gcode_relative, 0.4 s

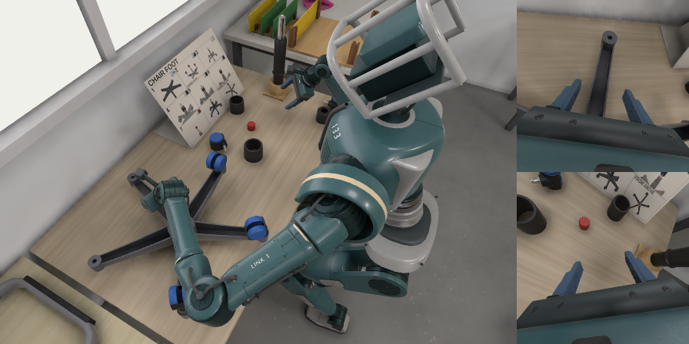R 399 -324 150, 59 3 -80, 58 -71 40, 77. L 575 258 116, 63 -19 -76, -27 -96 1, 76. Base. Camera 39 607 955, 28 -54 -79, -89 -46 0

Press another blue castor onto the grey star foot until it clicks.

T1 G91 G1 X-60.9 Y-67.8 Z-13.6 A7.4 B5.9 C-11.1 S76.8
